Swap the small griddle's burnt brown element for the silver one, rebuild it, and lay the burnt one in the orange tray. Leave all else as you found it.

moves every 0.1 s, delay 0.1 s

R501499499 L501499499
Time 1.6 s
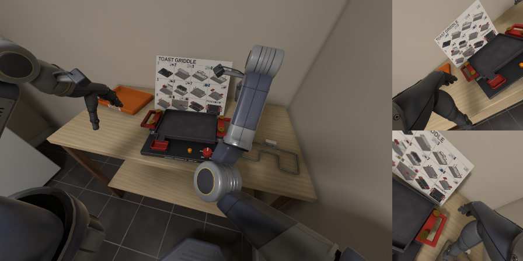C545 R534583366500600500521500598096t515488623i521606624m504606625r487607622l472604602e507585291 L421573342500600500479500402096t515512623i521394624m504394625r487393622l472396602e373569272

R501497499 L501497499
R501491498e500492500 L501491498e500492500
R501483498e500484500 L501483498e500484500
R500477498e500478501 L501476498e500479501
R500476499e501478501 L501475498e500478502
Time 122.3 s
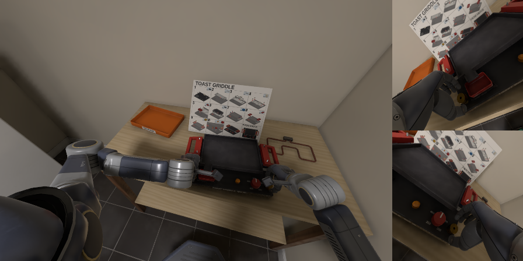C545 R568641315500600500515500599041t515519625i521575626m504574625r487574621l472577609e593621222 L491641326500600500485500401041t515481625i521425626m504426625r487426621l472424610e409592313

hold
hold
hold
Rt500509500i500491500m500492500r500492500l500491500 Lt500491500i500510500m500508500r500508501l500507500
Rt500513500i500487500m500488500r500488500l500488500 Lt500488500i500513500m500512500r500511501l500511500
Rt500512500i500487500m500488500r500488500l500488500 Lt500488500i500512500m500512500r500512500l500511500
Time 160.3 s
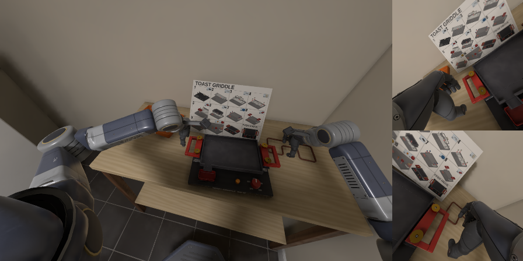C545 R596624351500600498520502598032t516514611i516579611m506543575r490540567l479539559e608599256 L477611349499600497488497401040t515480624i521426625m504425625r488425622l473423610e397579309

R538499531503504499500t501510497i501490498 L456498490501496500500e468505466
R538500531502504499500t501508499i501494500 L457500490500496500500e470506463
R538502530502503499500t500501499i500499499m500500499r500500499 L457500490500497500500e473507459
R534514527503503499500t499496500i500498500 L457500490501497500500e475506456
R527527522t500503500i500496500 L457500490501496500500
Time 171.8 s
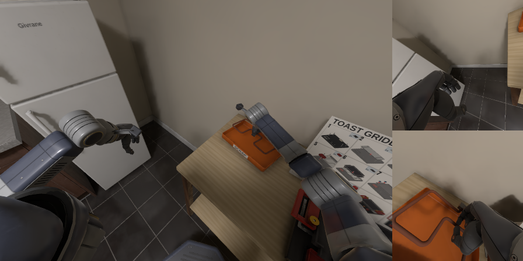C545 R573636379503600502580497559000t518537606i519554608m506545562r490543556l478542551e582595290 L431610338500600500501500400040t515480624i521426625m504425625r488425622l473423610e375586264

hold
hold
R501514499501497500500
R501530499501495500500
R502540499500493500500
R502541500500493500500
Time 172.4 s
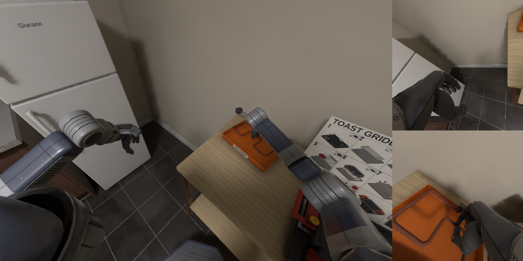C545 R573645379502600502577497564000t518537606i519554608m506545562r490543556l478542551e582600287 L432610338500600500501500400040t515480624i521426625m504425625r488425622l473423610e375586264

R502533499500496500500e497509495
R500521498500498500500e498504498
R500509499e498501499
hold
Rt502521486
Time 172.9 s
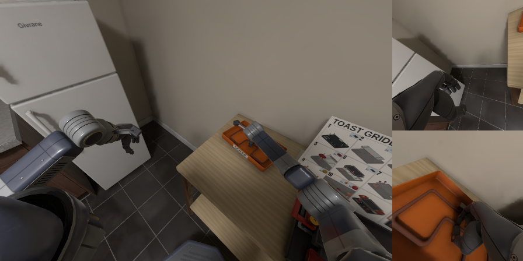C545 R573658380503600502573497568000t519537606i519554608m506545562r490543556l478542551e581603286 L431610338500600500501500400040t515480624i521426625m504425625r488425622l473423610e375586264

hold
Rt502516490i504484488
Rt500506497i501494497
Rt500499500i500501500
Rt500498500i500502500
Rt500496500i499504500
Rt500495500i499505500
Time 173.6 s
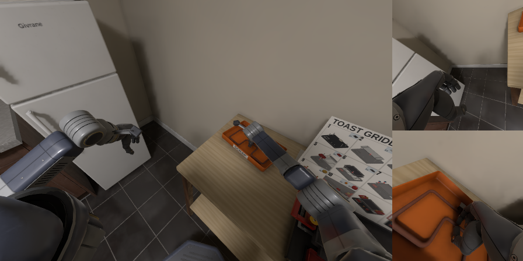C545 R573658380502600502573497568000t518535606i519555608m506545562r490543556l478542551e581603286 L432610339500600500501500400040t515480624i521426625m504425625r488425622l473423610e375586264

Rt500491500i499511500m500499505r500498504l501498502
R501500498t499494500i498511499m500498507r500499504l501497503
Ri499510499m500499508r500498507l501498506
Ri500504500m500500506l500499505
R500499499i500498501m500500505r500500504
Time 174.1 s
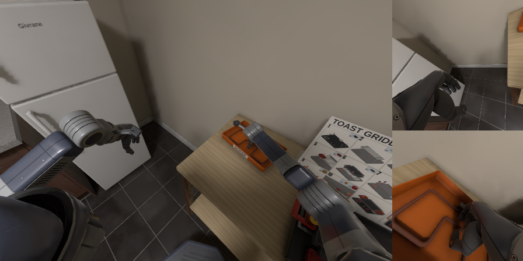C545 R573658379502600502573497568014t518527606i517569607m506544570r490541561l479539556e581603286 L432610339500600500501500400040t515480624i521426625m504425625r488425622l473423610e375586264

R500493499r500500502l500500502
R501484499i500497500r500500502l500500502
R501473499t500502500i500498499r500499502
R500464497t500508498i501493497m500500498r500500499l500500499
R498458491t500502499i500497499m499500500r500500501l501500500e511489501
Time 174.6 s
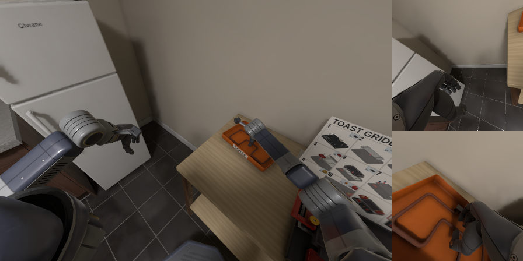C545 R573652379502600502573497568013t517527606i517566608m506543574r490541565l478539559e582602286 L432610338500600500501500400040t515480624i521426625m504425625r488425622l473423610e375586264

R497457484t500499501i500501501m500500501e513490498
R496461474e515495492
R494466466500500500500t500498501l500500501
R493470462
R493474462
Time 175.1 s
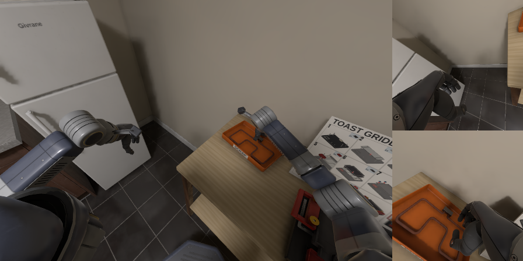C545 R571628367503600503573496568011t517528607i518565608m506543574r490541566l479539559e591599281 L431610338500600500501500400040t515480624i521426625m504425625r488425622l473423610e375586264

R494480468
R496486477e506499495
R498492488
hold
hold
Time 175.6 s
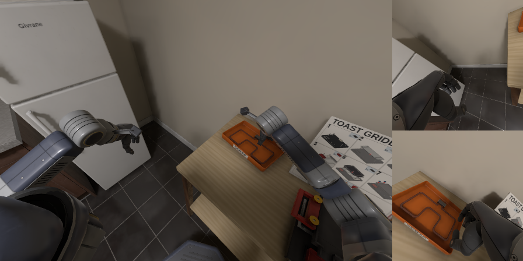C545 R569620355503600503573496568011t517528606i518565608m506543574r490541566l479539560e594600279 L432610339500600500501500400040t515480624i521426625m504425625r488425622l473423610e375586265

hold
hold
hold
hold
hold
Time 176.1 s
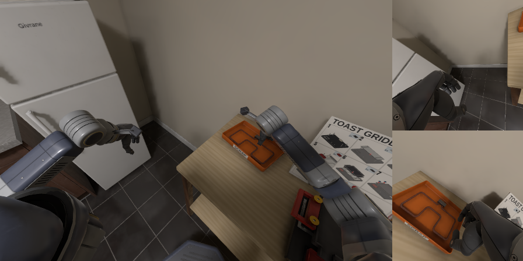C545 R568620355503600502573497568011t517528606i518565608m506543574r490541566l479539560e593600279 L432610339500600500501500400040t515480624i521426625m504425625r488425622l473423610e375586264

hold
hold
hold
hold
hold
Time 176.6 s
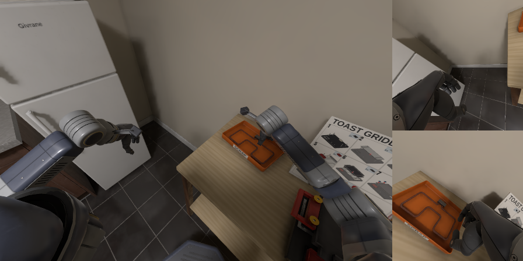C545 R568620355503600502573497568011t517528606i518565608m506543574r490541566l479539560e593600279 L432610339500600500501500400040t515480624i521426625m504425625r488425622l473423610e375586264

done
